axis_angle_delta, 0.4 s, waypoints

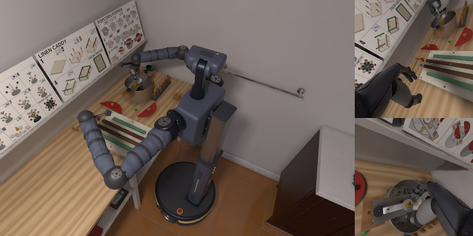R 650 -120 1048, -17 5 -98, 87 -46 -18, 45, tips 15 17 124, 24 77 125, 6 77 125, -10 40 66, -21 39 59. L 437 397 1126, 0 0 -100, -88 47 0, 41, tips 16 -19 124, 24 -75 125, 6 -75 125, -10 -41 66, -21 -39 60. Base. Camera -334 761 2090, 36 -56 -75, -79 -60 7

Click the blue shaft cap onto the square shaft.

right position: -5.5 -4.5 3.9; rotation: -0.25 0.63 0.74 0.6; gripper: 4.5; thumb: 0.0 0.0 0.0; index: 0.0 0.0 0.0; middle: 0.0 0.0 0.0; ring: 0.0 0.0 0.0; little: 0.0 0.0 0.0
left position: 4.0 -1.9 0.5; rotation: 0.02 0.00 1.00 13.6; gripper: 3.4; thumb: 0.0 -0.2 0.0; index: 0.0 0.2 0.0; middle: 0.0 0.2 0.0; ring: 0.0 0.0 -0.1; little: 0.1 0.0 -0.1
base: 0.0 0.0 0.0
